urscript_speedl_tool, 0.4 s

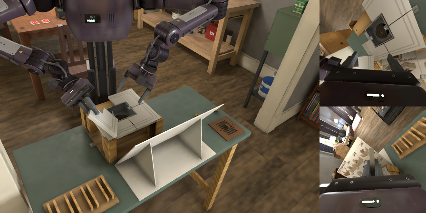R -189 582 662, 68 49 -55, -68 69 -23, 11. L -73 586 798, -48 87 -13, 88 47 -10, 90. Base. Camera 846, 5 62 78, 100 -8 0

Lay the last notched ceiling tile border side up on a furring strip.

speedl(in_tool([-0.160, -0.053, -0.048, 0.31, 0.14, 0.45]), a=5) # right
rq_move(254) # right
speedl(in_tool([-0.002, 0.001, 0.027, 0.01, -0.02, -0.02]), a=5) # left
rq_move(46) # left
set_base([0.000, 0.000, 0.000])
